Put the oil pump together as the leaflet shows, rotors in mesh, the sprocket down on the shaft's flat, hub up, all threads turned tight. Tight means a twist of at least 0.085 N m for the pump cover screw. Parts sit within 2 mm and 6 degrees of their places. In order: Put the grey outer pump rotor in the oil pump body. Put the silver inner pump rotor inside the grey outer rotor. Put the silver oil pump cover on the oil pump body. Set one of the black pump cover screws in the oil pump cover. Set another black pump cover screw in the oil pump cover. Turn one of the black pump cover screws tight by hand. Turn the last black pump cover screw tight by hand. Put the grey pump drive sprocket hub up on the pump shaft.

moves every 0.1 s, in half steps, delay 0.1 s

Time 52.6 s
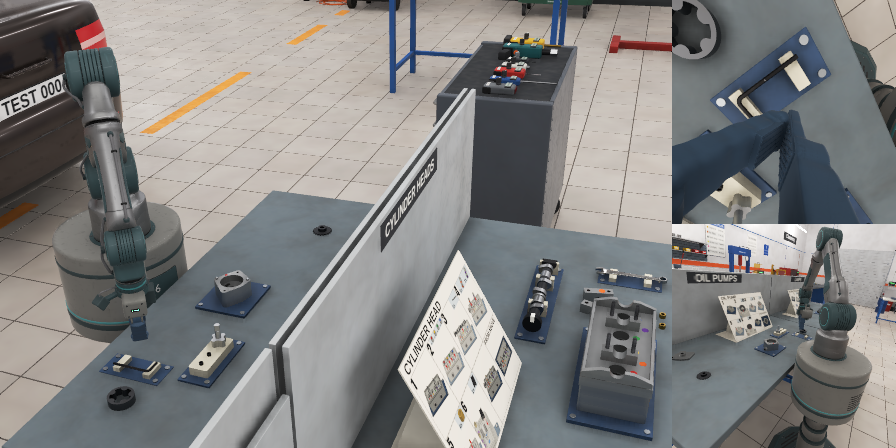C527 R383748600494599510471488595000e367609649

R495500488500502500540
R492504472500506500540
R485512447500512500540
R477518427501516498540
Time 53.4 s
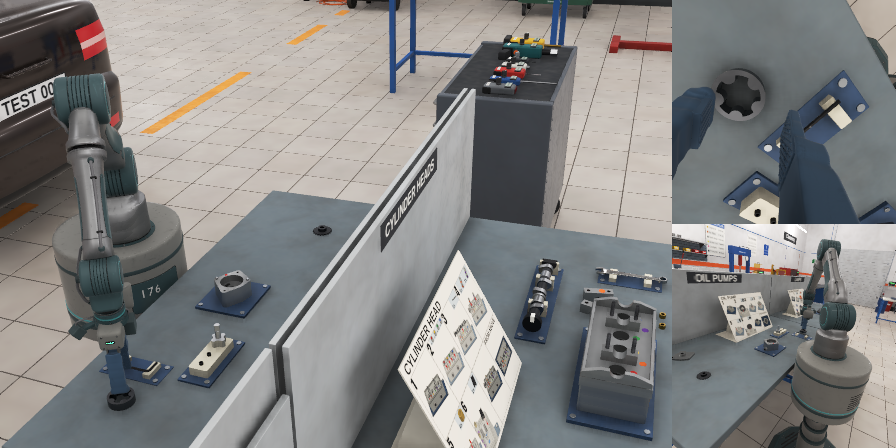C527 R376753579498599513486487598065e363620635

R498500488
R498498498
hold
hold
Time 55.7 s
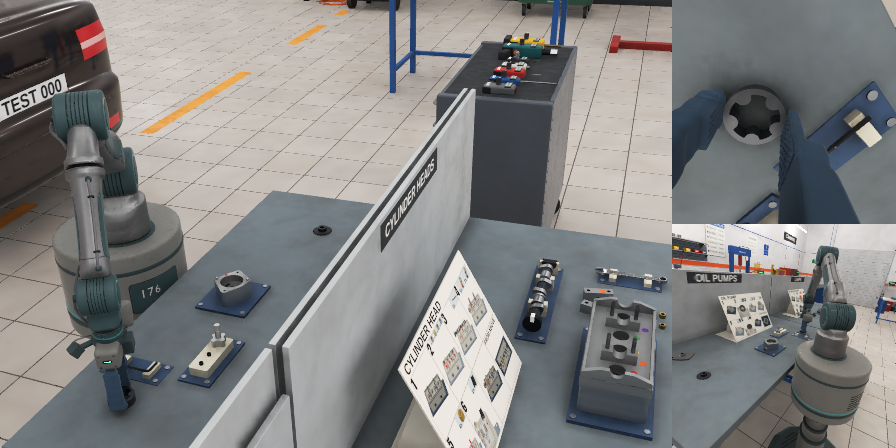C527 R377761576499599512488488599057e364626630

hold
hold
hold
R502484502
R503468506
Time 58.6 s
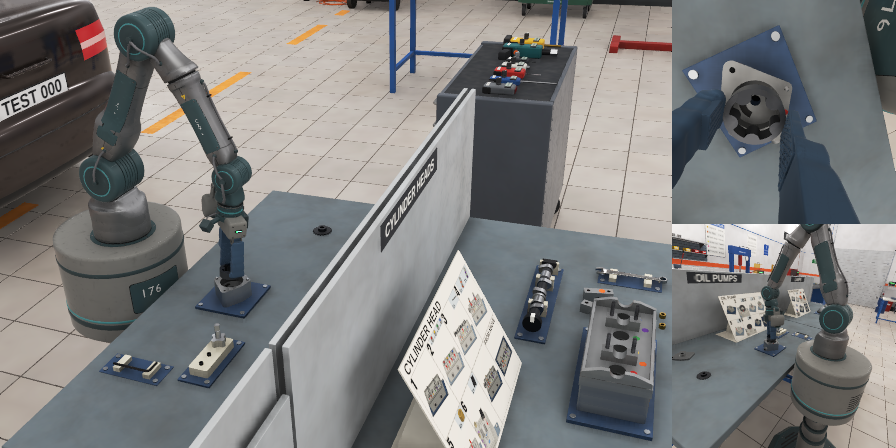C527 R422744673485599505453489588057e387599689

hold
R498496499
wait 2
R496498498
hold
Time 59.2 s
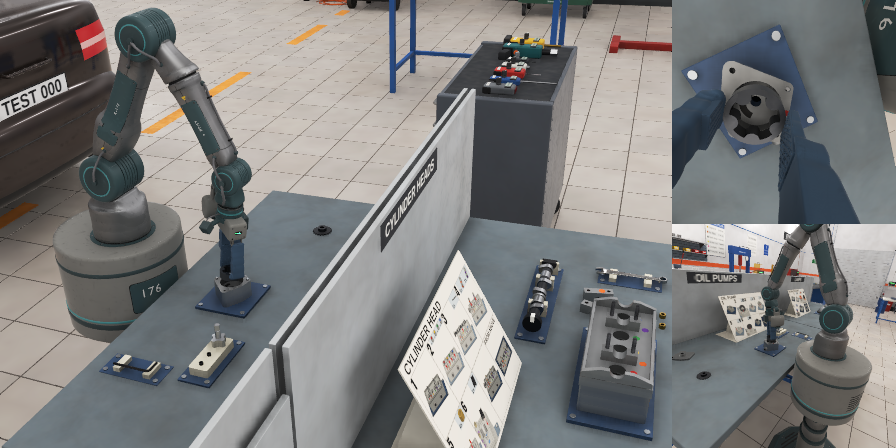C527 R422744673485599505454488588057e388599689

R496498498
hold
hold
hold
R497500501
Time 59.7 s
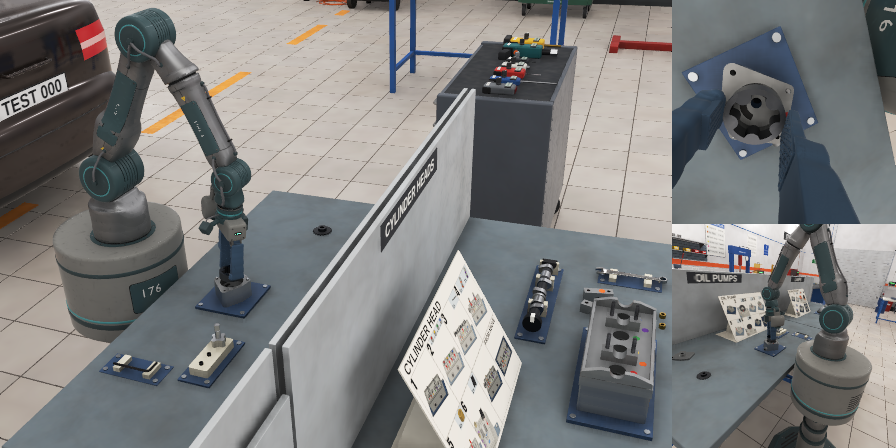C527 R422745672485599505454488588057e388599688

R497504501
R497506501
R497508501
R497508501502500501500
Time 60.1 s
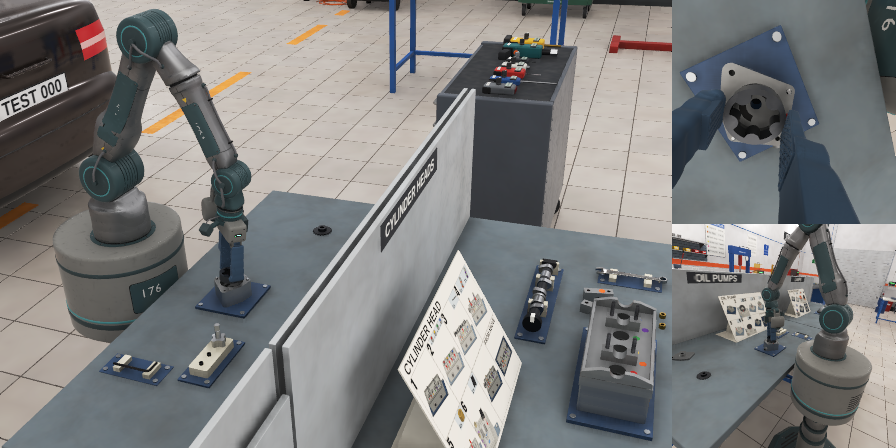C527 R422746672485599505454488588057e389600688

R499508502
R502508501
R501506503501500494500
R497504501504500488500
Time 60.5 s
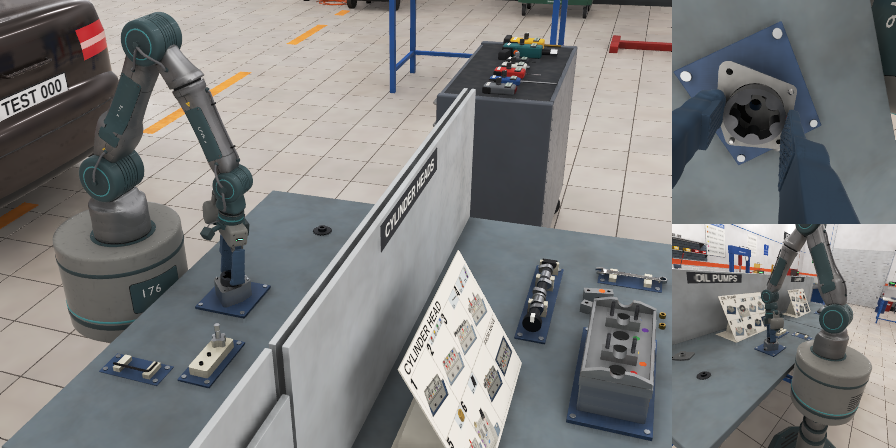C527 R422749672486599506454488588057e391601686

R496504500507498488500
R496504500506500489500
R496502498505500491500
hold
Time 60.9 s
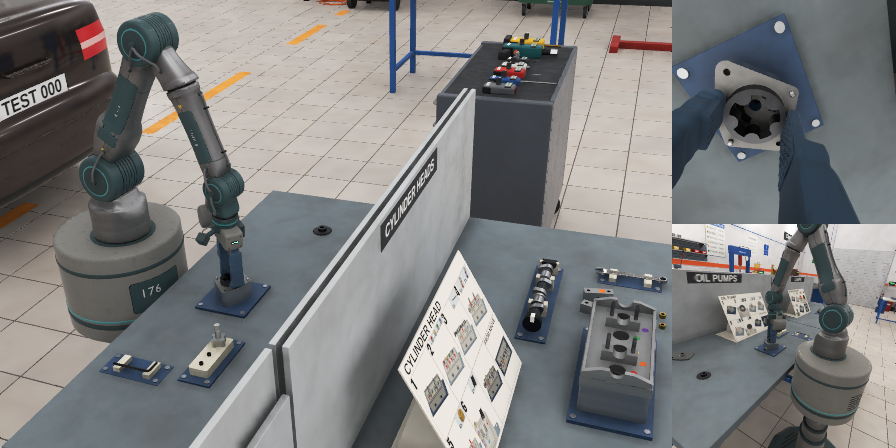C527 R422750672494599511452488587057e389601684

hold
R497498501499500502510
R497498501500500500507
hold
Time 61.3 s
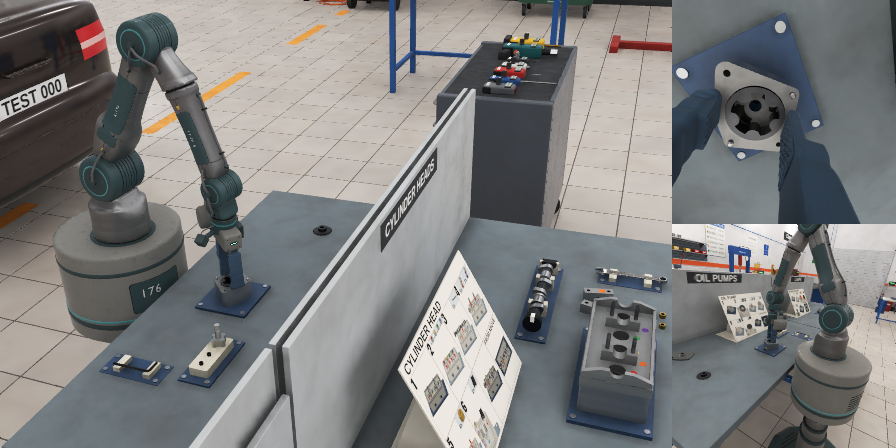C527 R422750672494599511452487587067e389601684

hold
hold
hold
R496498503
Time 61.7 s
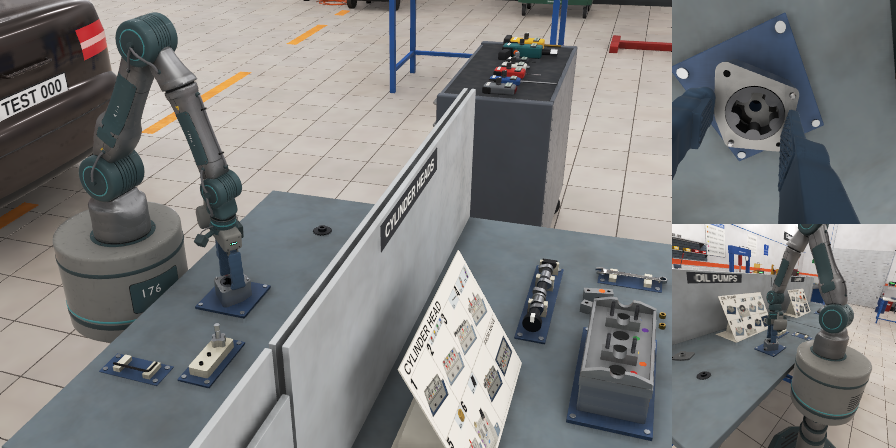C527 R422750672494599511452487587064e389601684

hold
hold
R499498502
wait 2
R498498504
hold
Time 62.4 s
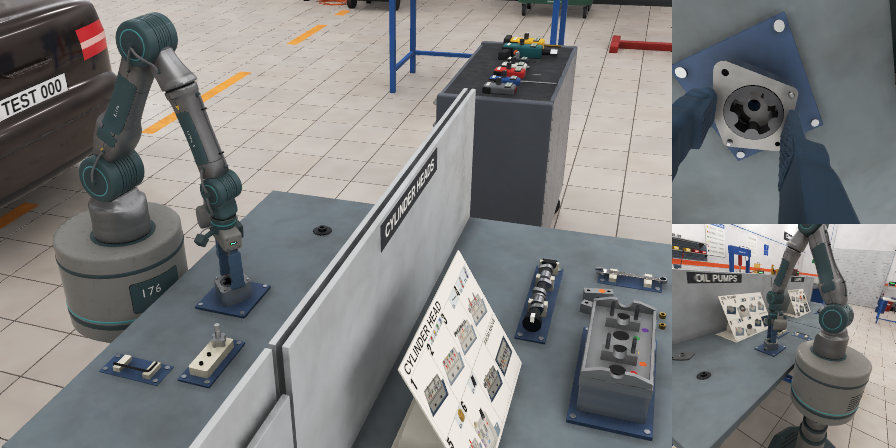C527 R422750673494599511452487587064e389601684

hold
hold
R498484499
R497470496500500500471
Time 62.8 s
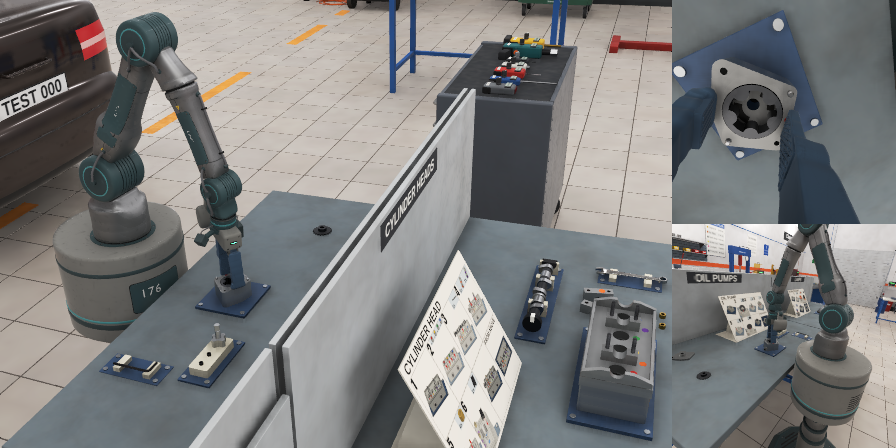C527 R422750673494599511452487587064e388600685

R497458480498498499500
R497456455498496499500
R498462426498492499500
R498474402497486498500
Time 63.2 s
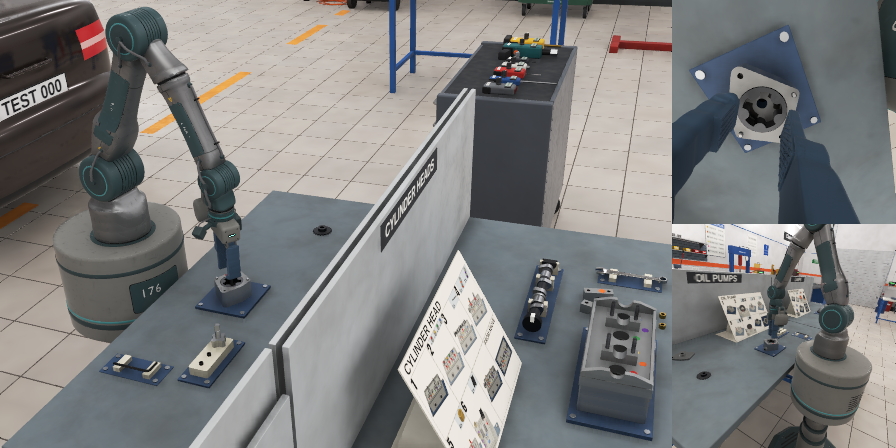C527 R421741666495599510450488586035e381597685

R498482390494480499500
R498486387492476497500
R499486390491472496500
R498488390489470494500
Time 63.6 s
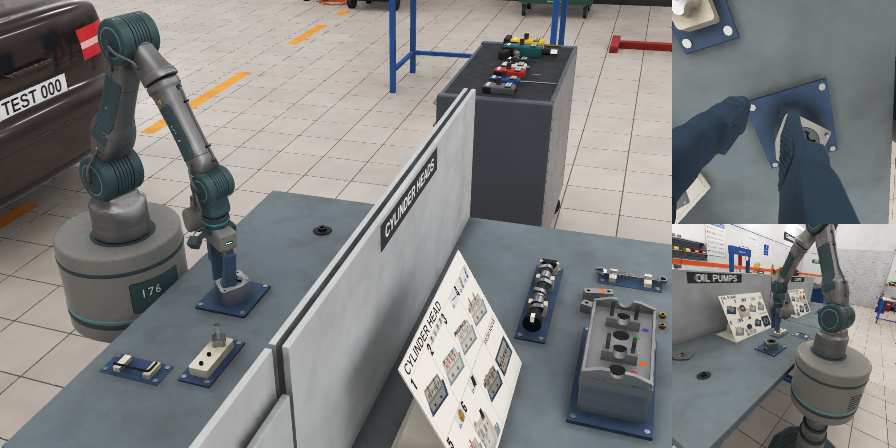C527 R422738643496600506437492577035e380599676

R500488389491474495500
R499494391493478496500
R498504402494484497500
R498514422495488497500
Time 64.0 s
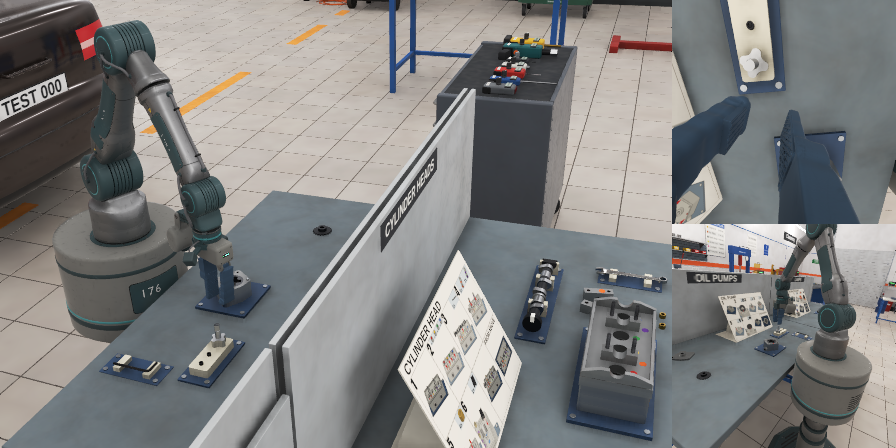C527 R422736619499600501424498565035e381603666

R500522453
R500522484
R500514500
hold
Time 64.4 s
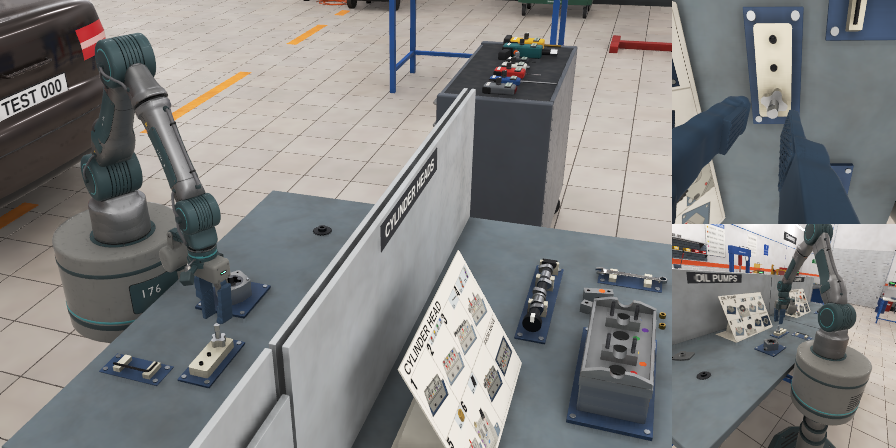C527 R422740611500600500422500562035e382606662

hold
hold
R500508500500500500496
R502518499500498500486
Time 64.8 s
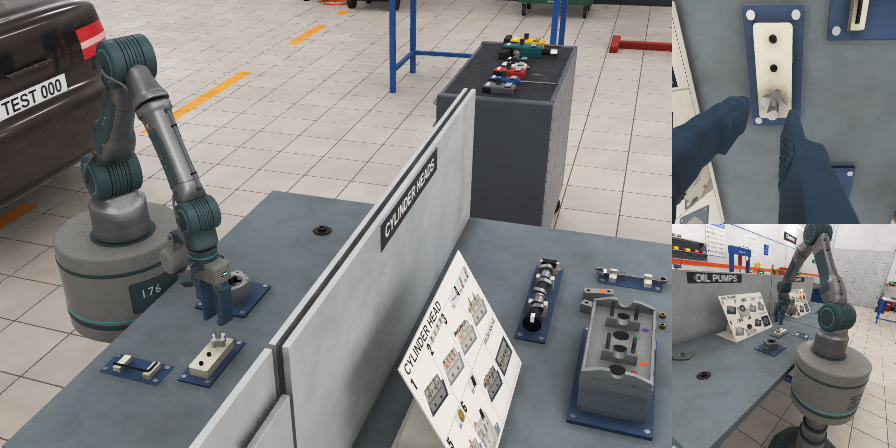C527 R422741611500600499422500562035e383607661

R503530500
R504536499
R504536499
R503528500
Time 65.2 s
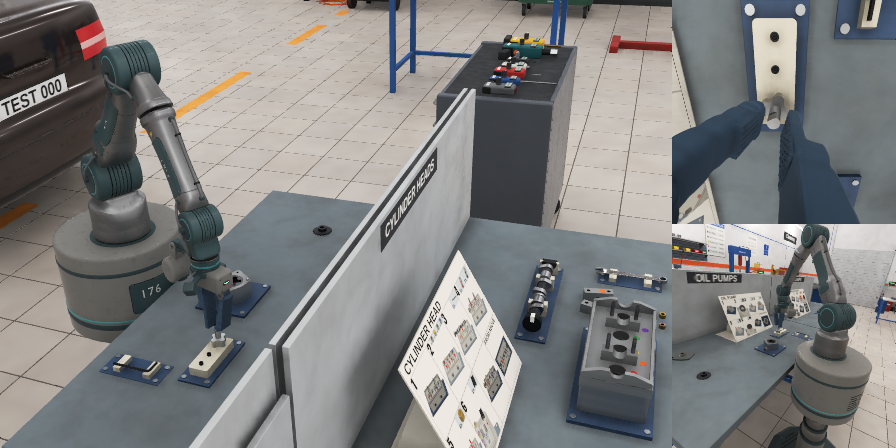C527 R423748610500600500421500561021e386611657

R501518502
R500510500
R500504500
hold
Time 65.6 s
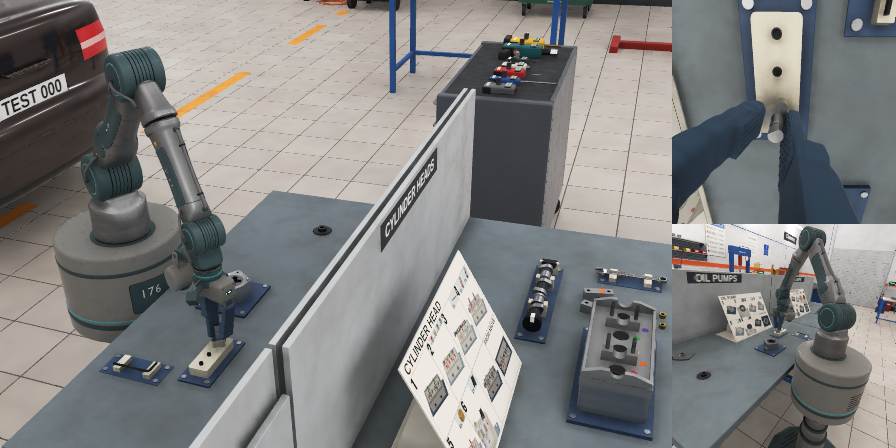C527 R423752610500600500421500561021e388612655

hold
R500496503502500499480
hold
R498498501500500500500
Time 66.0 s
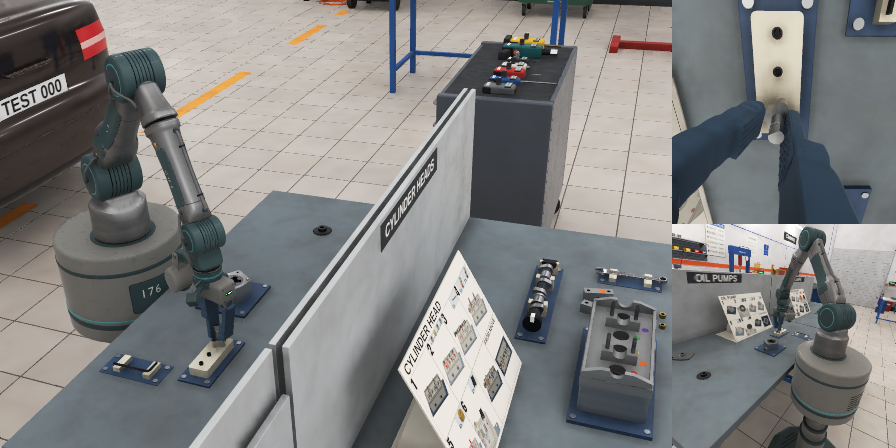C527 R423752610500600500421500561020e387612655

hold
hold
hold
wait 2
R498488501
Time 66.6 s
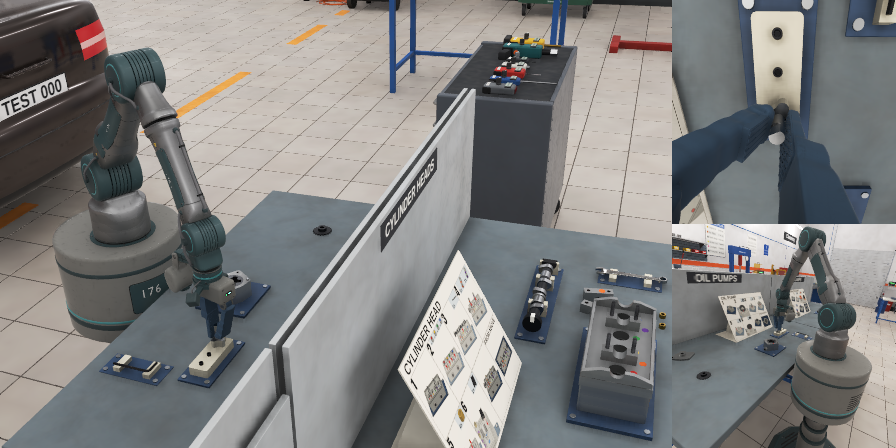C527 R423752610500600500421500561012e387612655

R498478501
R498470501
R499466506
R500458523500502500500
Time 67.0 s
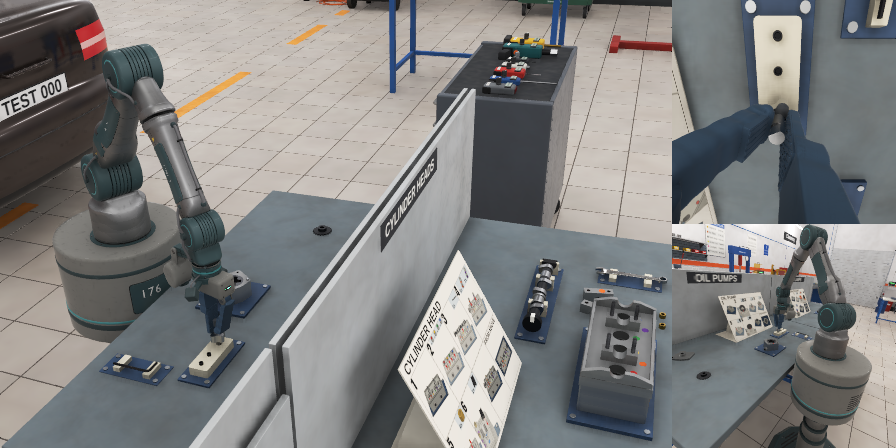C527 R423747610500600500421500561012e385610658

R502454544500506500500
R501460573500512500500
R503470593500516500500
R502478604500522500500
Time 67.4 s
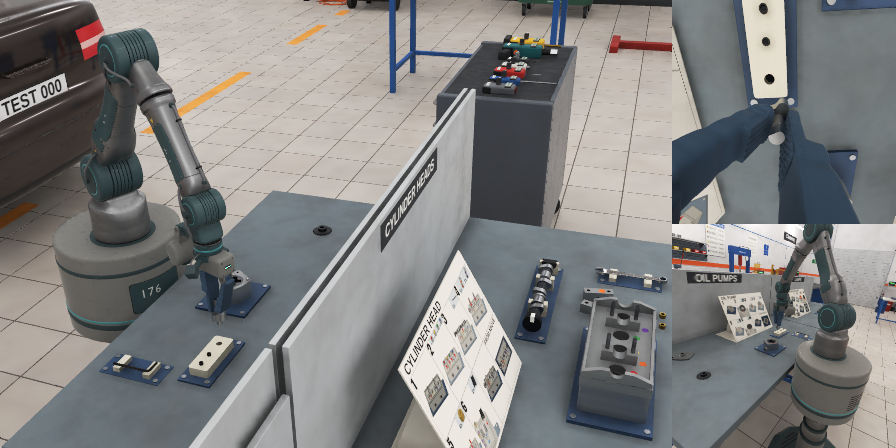C527 R424740624500600499426501568012e382602669

R501480605500526500500
R501482605501530499500
R500484605503532500500
R501486605503528500500
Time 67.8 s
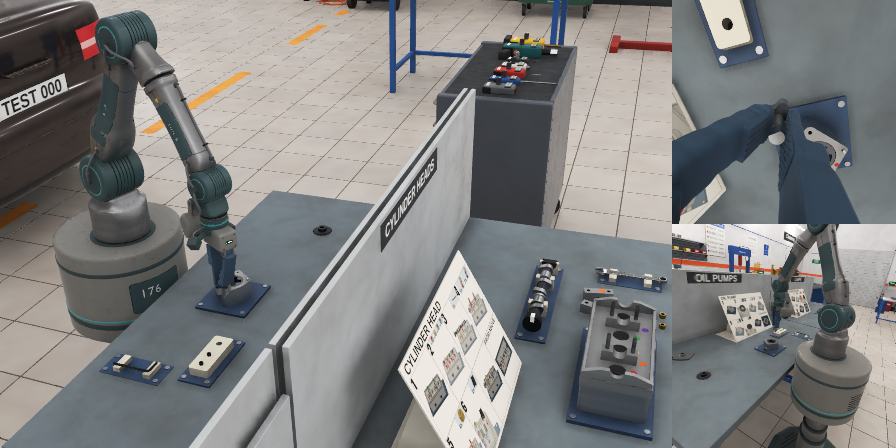C527 R424736646500600499443501582012e378597682

R503492602503522499500
R501502588503516499500
R501514567503510499500
R500528538503506499500
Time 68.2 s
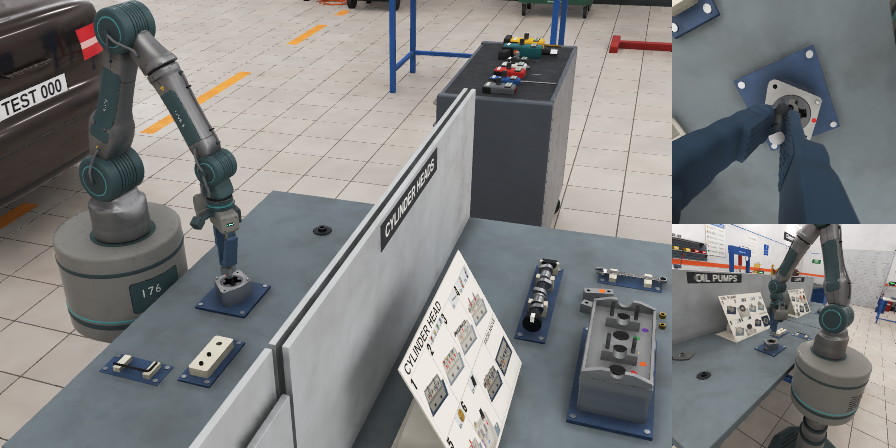C527 R424737665500600499454501589012e377595691

R499534515
R498532504
R497522501
R497510501
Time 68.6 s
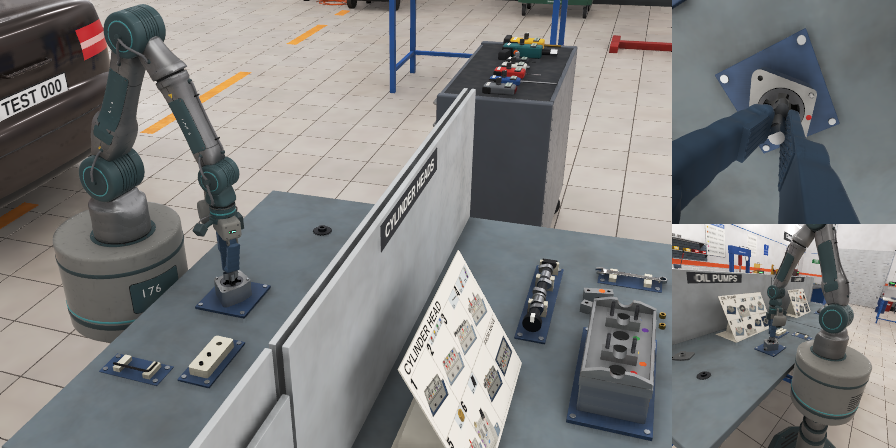C527 R424744667500600500454500589012e383597688

hold
hold
hold
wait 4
R496498498500498500500
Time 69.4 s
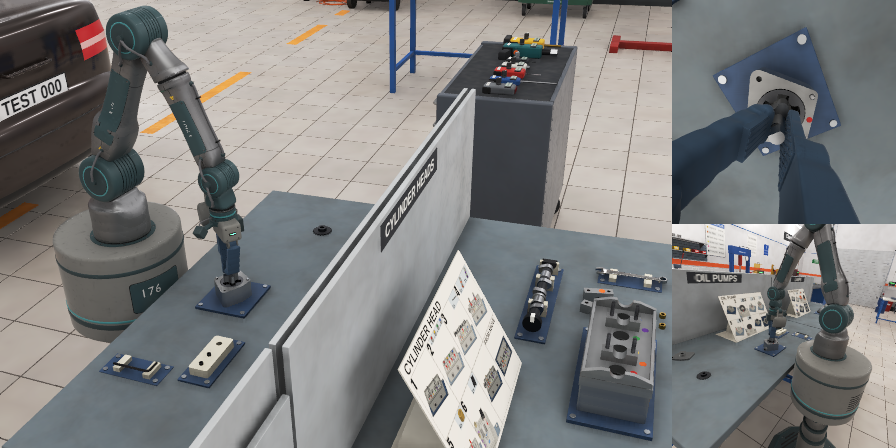C527 R424745667500600500454500589012e383597688

R496502498498496499500
R496504498498494499500
R497504501
R497504501500498500500
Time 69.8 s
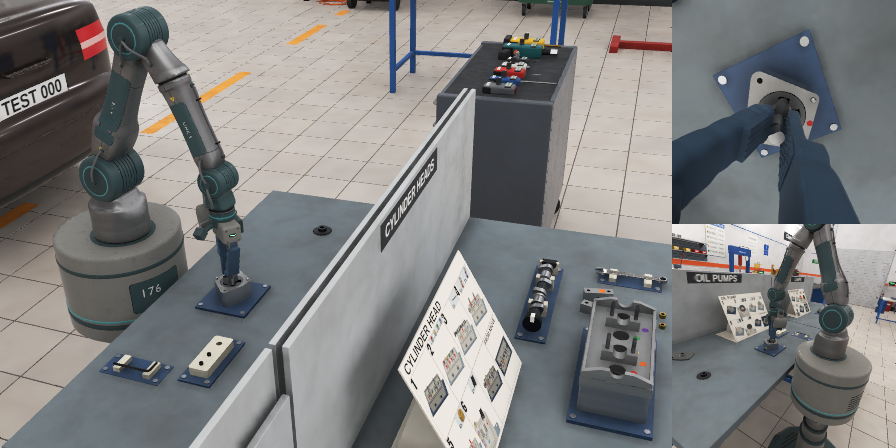C527 R424746666500600499452501588012e384598687

R497506501
R497506501
R497512501
R497516501
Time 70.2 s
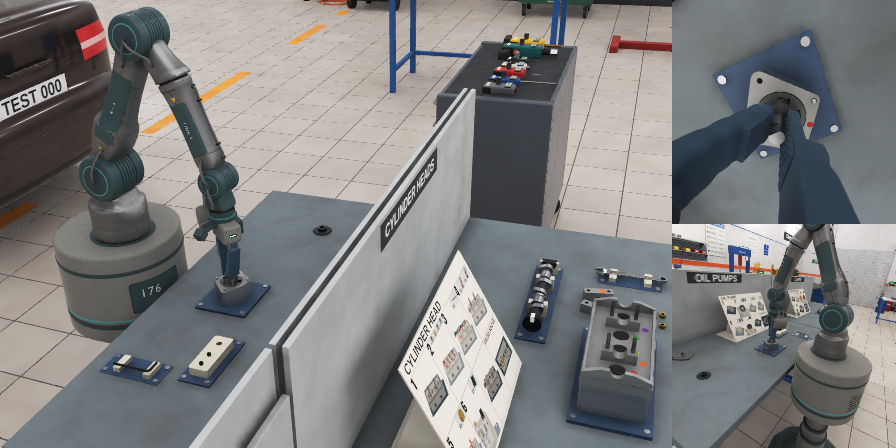C527 R424746666500600499451501587012e385598687

R498496499
hold
R496496500
hold
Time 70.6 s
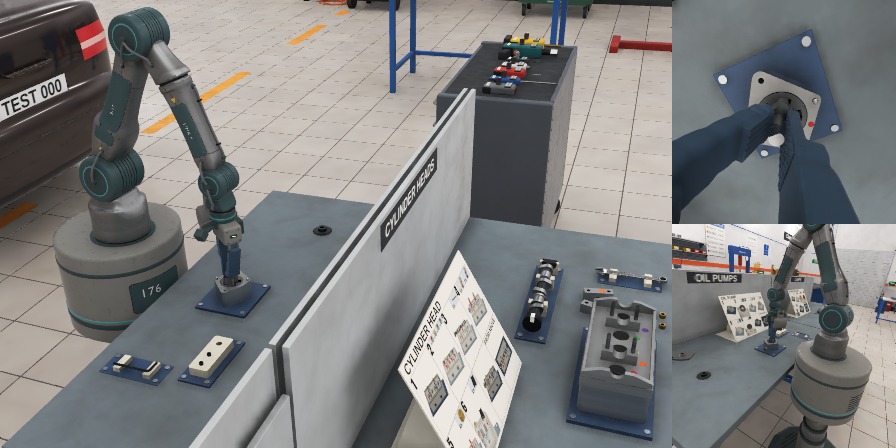C527 R424746666500600500451500587012e385598687

hold
hold
R498492499
R498488499
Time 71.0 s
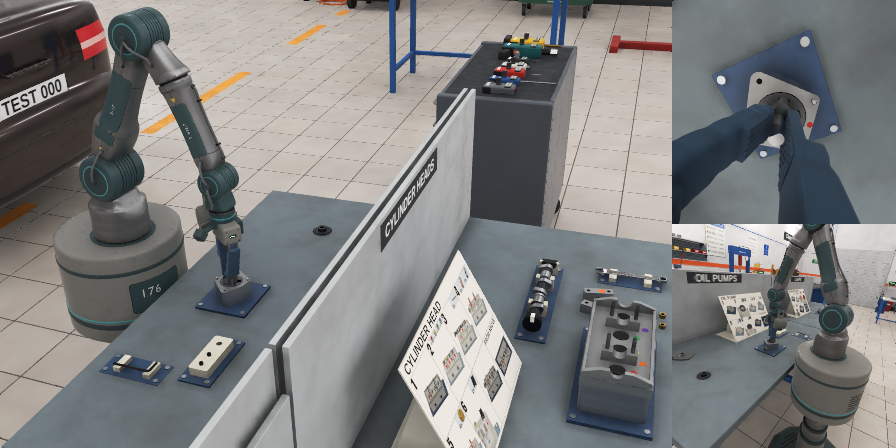C527 R424746666500600500451500587012e384598687

hold
R499494502
hold
hold
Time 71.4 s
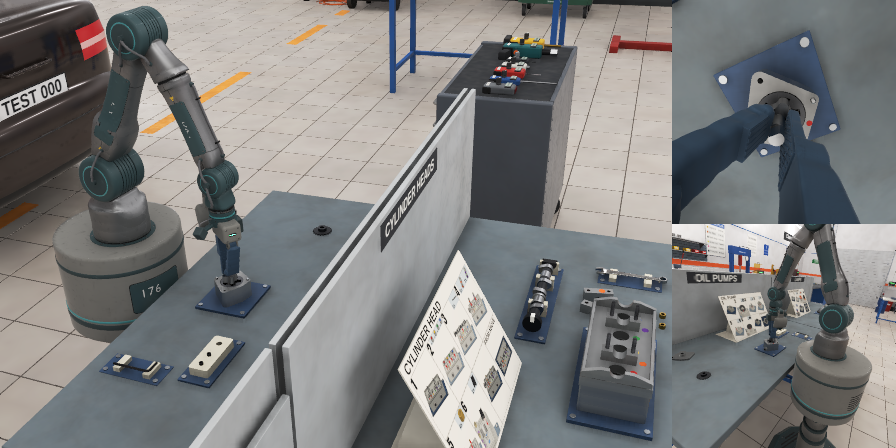C527 R424745666500600500451500587012e384597687

hold
R496500500501502503500
R494502499503502504500
R496504500
R495506502
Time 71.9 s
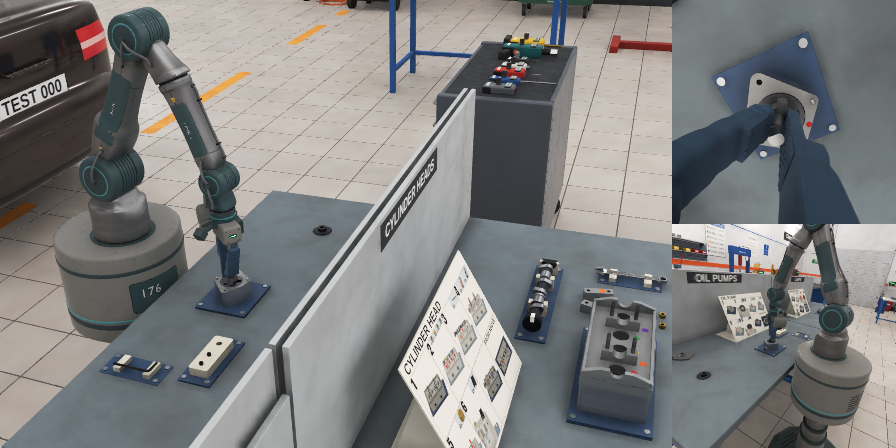C527 R424746666498600501452498588012e385598686

R496506503
R497496501
hold
hold
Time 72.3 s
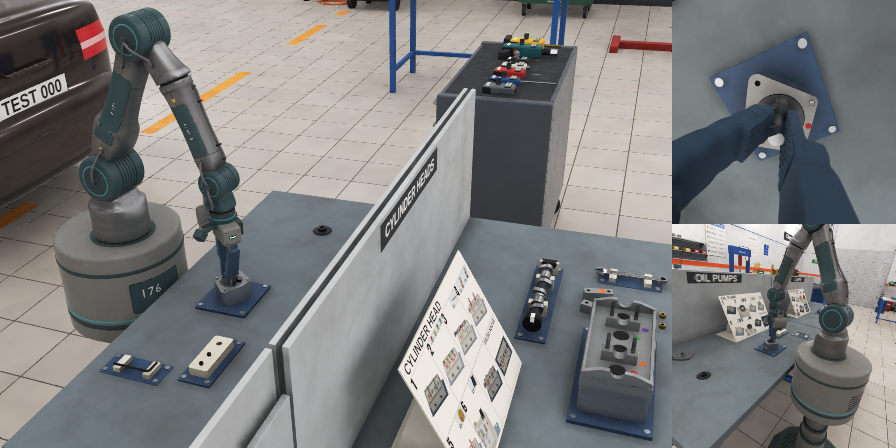C527 R424746666498600501452499588012e385598686

hold
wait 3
R499492502
R497488501
R497488501
